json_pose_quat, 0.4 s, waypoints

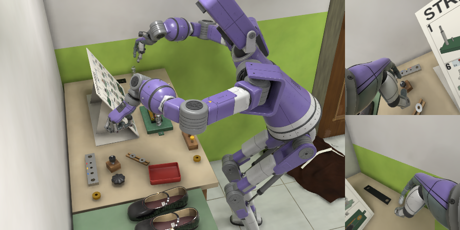R 589 -369 154, 34 16 -93, 42 -91 -1, 24, tips 15 19 125, 15 74 125, 6 44 74, -10 40 66. L 603 218 142, 0 0 -100, -87 -50 0, 20, tips 17 -22 106, 17 -71 107, 6 -43 74, -10 -40 66. Base. Camera 335 1490 1155, 4 -80 -59, -100 -2 -3
{"right": {"position": [0.589, -0.369, 0.154], "rotation": [0.044, -0.959, -0.209, -0.186], "gripper": 0.024, "thumb": [0.015, 0.019, 0.125], "index": [0.015, 0.074, 0.125], "middle": [0.006, 0.044, 0.074], "ring": [-0.010, 0.040, 0.066]}, "left": {"position": [0.603, 0.218, 0.142], "rotation": [0.001, 0.866, -0.499, 0.001], "gripper": 0.020, "thumb": [0.017, -0.022, 0.106], "index": [0.017, -0.071, 0.107], "middle": [0.006, -0.043, 0.074], "ring": [-0.010, -0.040, 0.066]}, "base": [0.000, 0.000, 0.000]}

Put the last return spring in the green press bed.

{"right": {"position": [0.614, -0.426, 0.098], "rotation": [0.024, -0.973, -0.130, -0.189], "gripper": 0.025, "thumb": [0.016, 0.019, 0.125], "ring": [-0.010, 0.040, 0.065]}, "left": {"position": [0.603, 0.219, 0.142], "middle": [0.007, -0.043, 0.074], "ring": [-0.010, -0.041, 0.066]}}
